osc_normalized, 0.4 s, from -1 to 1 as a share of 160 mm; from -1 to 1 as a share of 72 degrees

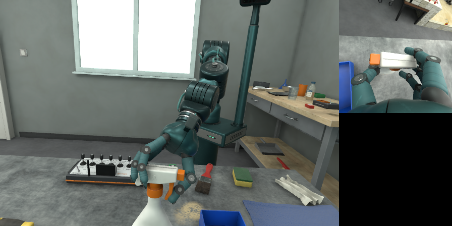R 836 417 227, 75 16 -65, 51 -76 41, 70, tips 0 -41 144, 35 28 145, 12 48 146, -12 46 147, -35 16 144. Camera 1079 674 477, -70 -67 -26, -70 71 6

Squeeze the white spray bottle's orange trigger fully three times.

[-0.009, 0.020, 0.016, 0.038, 0.025, 0.001, -0.08, 0.000, -0.061, 0.007, 0.000, 0.030, 0.004, 0.000, 0.043, 0.003, 0.000, 0.038, 0.000, 0.000, 0.023, 0.001]
